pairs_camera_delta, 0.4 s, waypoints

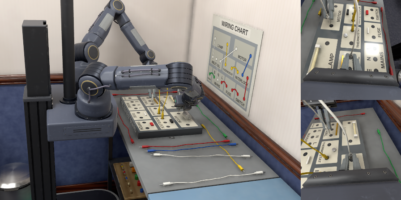R 147 33 1755, -24 31 92, 96 -5 26, 11. L 10 -23 1869, 12 96 -26, -96 5 -27, 10. Base. Camera 750, 6 -93 -37

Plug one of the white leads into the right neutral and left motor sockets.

R: position x=+1 y=+1 z=+1 grip=-10 | L: position x=+0 y=+2 z=+0 grip=-10 | base forward=+0 left=+0 turn_left=+0.0
